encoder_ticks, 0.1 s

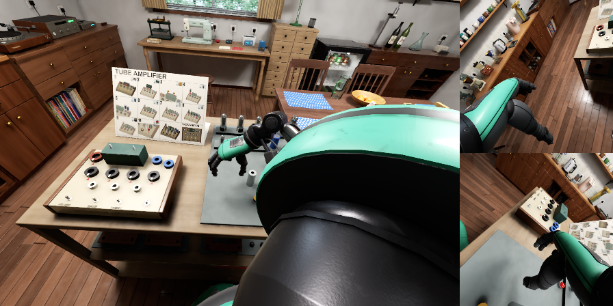R joints -33 36 43 133 75 -79 -38, 306 -358 122, 2 -2 -100, 77 63 1, 69, tips 15 5 125, 23 88 126, 7 88 126, -10 40 66, -22 39 60. L joints -8 66 66 129 87 -109 18, 310 414 395, 0 0 -100, -100 0 0, 96, tips 15 12 123, 21 -106 124, 4 -106 125, -13 -107 122, -28 -104 102. Torso joints 274. Base. Head -50 40. Camera 94 -65 553, 42 -58 -69, -76 -64 7
1676,2455,2534,3562,2906,1148,1613,69,15,5,125,23,88,126,7,88,126,-10,40,66,-22,39,60,1957,2804,2798,3519,3032,804,2257,96,15,12,123,21,-106,124,4,-106,125,-13,-107,122,-28,-104,102,274,0,0,2048,1477,2508

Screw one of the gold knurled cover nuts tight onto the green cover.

1628,2432,2587,3529,2990,1102,1450,68,15,4,125,23,89,126,7,89,126,-10,40,65,-21,39,60,1957,2804,2798,3519,3032,805,2257,96,15,12,123,21,-106,124,4,-106,125,-13,-107,122,-28,-104,102,274,0,0,2048,1477,2508
